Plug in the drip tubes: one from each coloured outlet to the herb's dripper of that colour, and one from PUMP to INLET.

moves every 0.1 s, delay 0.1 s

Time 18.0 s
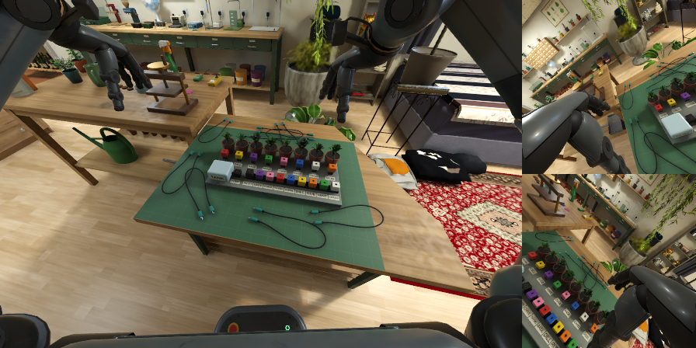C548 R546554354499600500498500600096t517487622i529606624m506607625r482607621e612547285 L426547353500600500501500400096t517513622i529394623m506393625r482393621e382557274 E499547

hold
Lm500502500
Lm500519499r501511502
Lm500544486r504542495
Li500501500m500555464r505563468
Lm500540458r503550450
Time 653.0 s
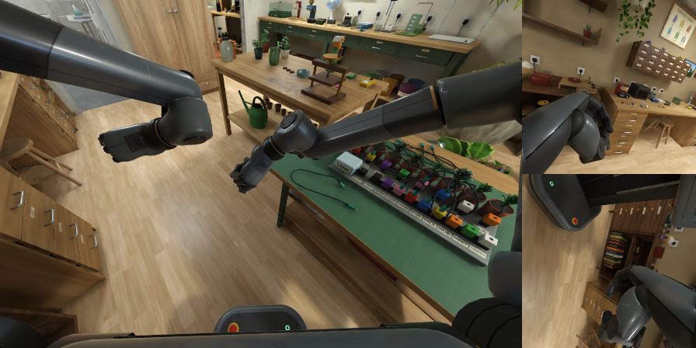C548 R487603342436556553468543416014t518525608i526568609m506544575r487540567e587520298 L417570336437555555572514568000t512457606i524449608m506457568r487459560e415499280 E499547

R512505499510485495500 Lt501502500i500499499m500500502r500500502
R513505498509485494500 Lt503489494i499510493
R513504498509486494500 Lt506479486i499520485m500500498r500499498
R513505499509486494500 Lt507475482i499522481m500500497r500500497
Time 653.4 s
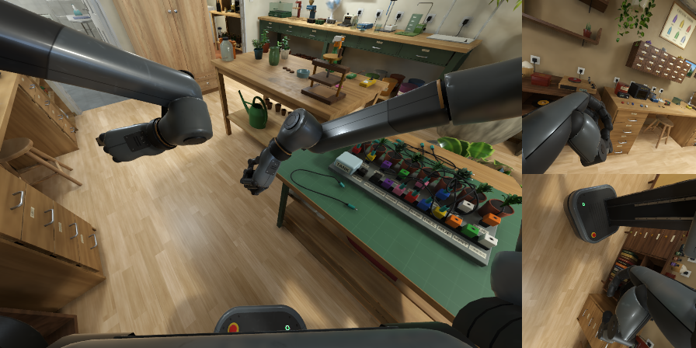C548 R492605341430555546491557418014t518525608i526568609m506544575r487540567e588519296 L417570336437555555572514568000t513454604i524452605m506456570r487459562e415499280 E499547

R514506499509486494500 Lt506482488i499516487m500500497r500500497
R514506499509485494500 Lt500512507i501487509m500500497
R514505499508485494500e502500499 Lt500514508m500500501r500500501
R515506500508485493500e502501499 Lm500500504r500500504
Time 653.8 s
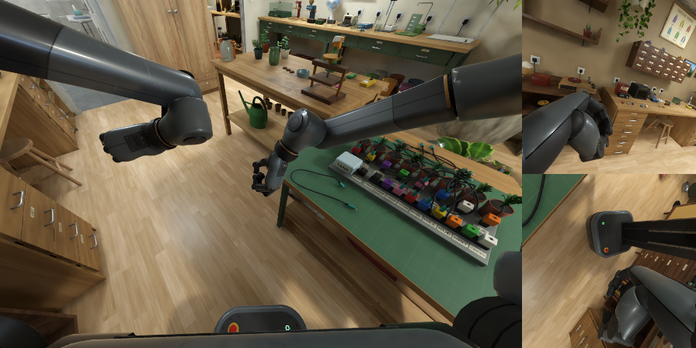C548 R498608341426556537514567427014t518525608i526568609m506544575r487540567e588518296 L417571336437555555572514568000t513452603i524454605m506456567r487459560e416499280 E499547

R516507500508485492500e502501499 Lt501507503i501494503m500500505
R516507500508485492500e503503500 Lt501500500i500500499m500500497r500499498
R515506500507485492500e502502500 Lt502489494i499510493m500500497r500500497
R516506501507485492500 Lt505480487i498518486m500500497r500500497
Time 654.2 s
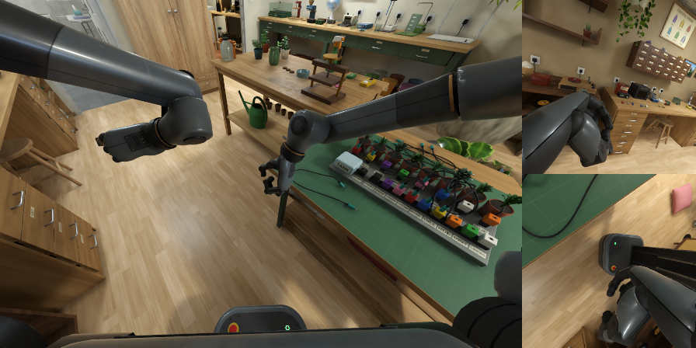C548 R505611340425561526538572441014t518525608i526568609m506544575r487540567e589519295 L417570336437555555572514568000t514457605i524450606m506456568r487458560e415499280 E499547

R516506502506485492500e502501500 Lt507478484i499520483m500500497r500499497
R516504502506485492500e502501500 Lt505485490i499513490r500499497
R517503501506485492500 Lt500513508i501487510m500499498r500499499
R517502502506485491500 Lt500514508i501486510m500500503r500501503
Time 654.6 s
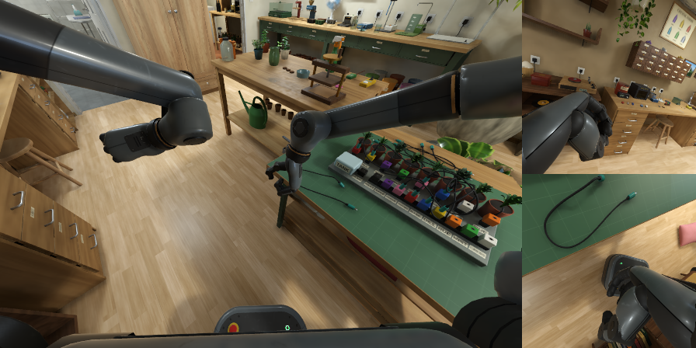C548 R512613340428568515558571459014t518525608i526568609m506544575r487540567e590519295 L417571336437555555572514568000t513448601i524458602m506456565r487458557e415499280 E499547

R518501502506485491500 Lm500501506r500502506
R518500502506485491500e503501498 Lm500501507r500502506
R519501503505486490500e503501498 Lt501501501i500499500m500500502r500500501
R519502503504486489500 Lt502489494i499510493
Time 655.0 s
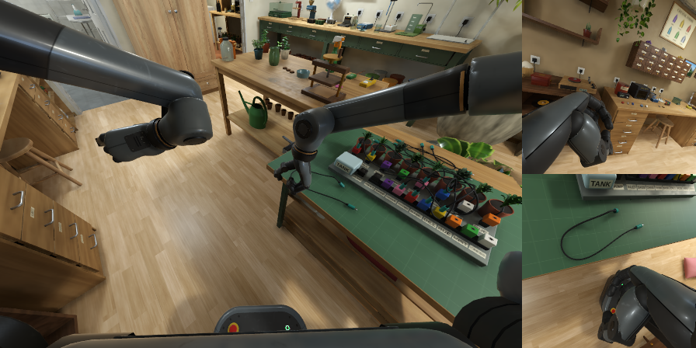C548 R521614341436577506575563480014t518525608i526568609m506544575r487540567e591518294 L417570336437555555572514568000t513460607i525447609m506456571r487460563e415499280 E499547

R518501503504485489500 Lt505479486i498519484m500500497r500499498
R519501503504485489500 Lt507476481i499522480m500500497r500500497
R520500504504486489500e502500499 Lt506483488i499515487m500500497r500500497
R520501504503486489500e502502500 Lt501513508i501487510m500500497
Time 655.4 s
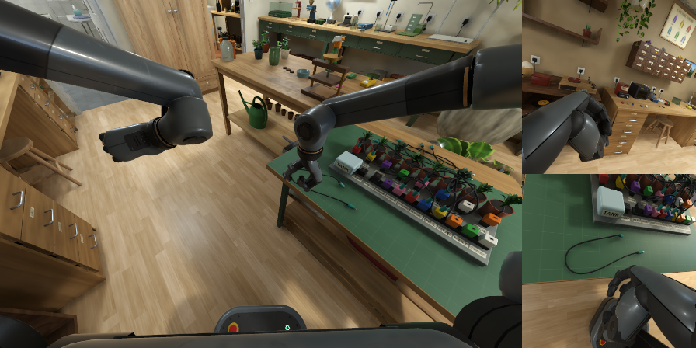C548 R530614342449586498586551501014t518525608i526568609m506544575r487540567e591516293 L417570336437555555572514568000t513447599i523461598m506455568r487459560e416499280 E499547

R521502505502486488500 Lt500514508i501485511m500501501r500500502
R520501505502487488500 Lm500501504r500500504
R520500505502487488500 Lm500500506r500501505
R521501505501487487500e498500502 Lt501500500i500500499m500499498r500499498
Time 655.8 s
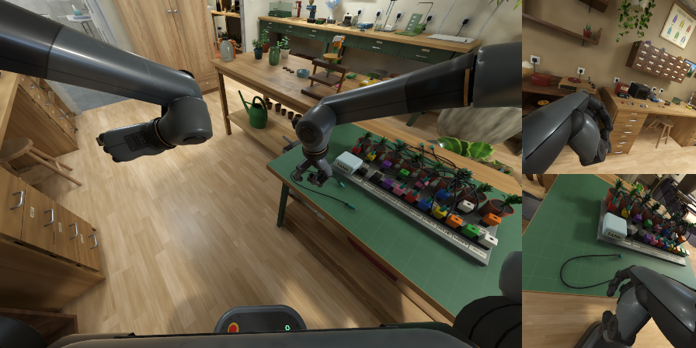C548 R539615344467594491591534521014t518525608i526568609m506544575r487540567e589515293 L417570336437555555572514568000t513460607i525447609m506457571r487459563e416499280 E499547

R522501505501487486500e500504503 Lt503489494i499510493m500500497r500499498
R522502506501487486500e498501502 Lt506479486i499519485m500500497r500500497
R521502506500488487500 Lt507477483i499520483m500500497r500499497
R521501506499488486500e497501503 Lt505484490i499514489
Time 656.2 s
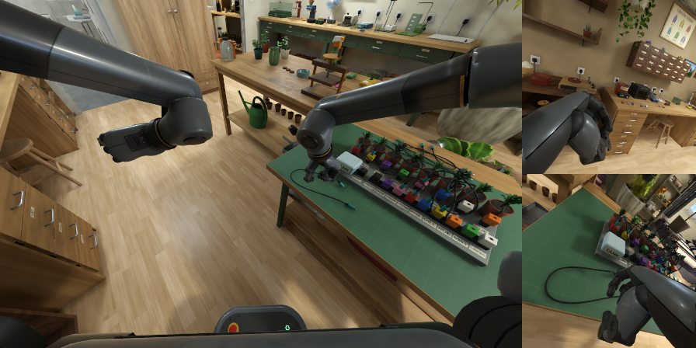C548 R550616346488599487591516539014t518525608i526568609m506544575r487540567e588516294 L417570336437555555572514568000t514448600i524459600m506456567r487459559e415499280 E499547

R522501506499488485500e499504503 Lt500513508i501488509m500500497r500499497
R522502506499489485500e497502504 Li501486510m500501502r500501502
R522501506499490485500 Lm500501505r500502505
R522501506498490485500e496503504 Lt501508503m500500507r500502507
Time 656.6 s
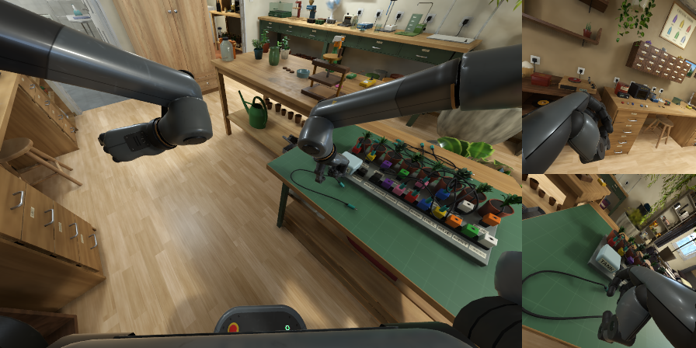C548 R560617349513598485584497554014t518525608i526568609m506544575r487540567e587517296 L417571336437555555572514568000t513458606i524449608m506457568r487459560e415499280 E499547

R522502506498490485500e499507504 Lt501502500i500499500m500500501r500500501
R522502506498490484500e496505505 Lt502490494i499510493r500499499
R522502506497491484500e495504506 Lt505479487i498519485r500499498
R522502506497491484500e498508506 Lt507475482i499522481m500500497r500499498
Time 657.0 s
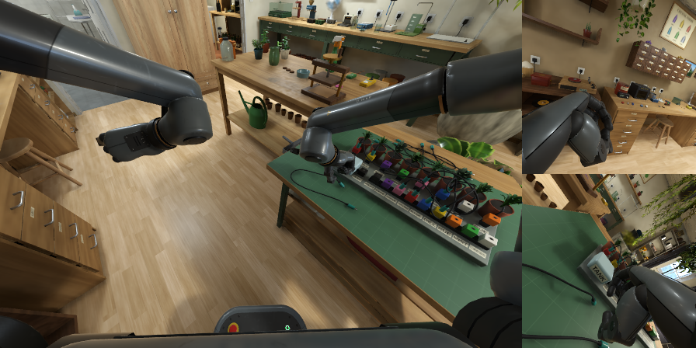C548 R571617352538591485572481566014t518525608i526568609m506544575r487540567e586519298 L417570336437555555572514568000t513454603i524452605m506457569r487459561e415499280 E499547

R520502505497492485500e498508505 Lt506482488i499515487m500500497r500500497
R517502504497494487500 Lt501513508i501487510m500500497r500499497
R511501502498497491500 Lt500514508m500500502r500501501
Li501487508m500500505r500501505
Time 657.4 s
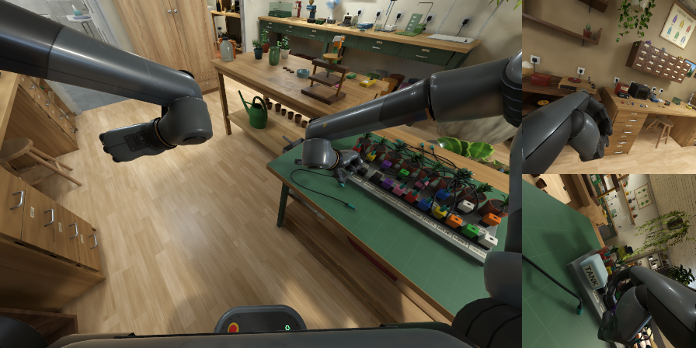C548 R579618353555582485562472573014t518525608i526568609m506544575r487540567e584521300 L417570336437555555572514568000t513452603i524455605m506456566r487458559e415499280 E499547

R501500500 Lt500510504m500500506r500501506
Lt501501500i500499499m500500501r500500501
Lt503489494i499511493m500500498
R500499500502500502500t500505500i500495500 Lt506478486i499520485m500500497r500500497
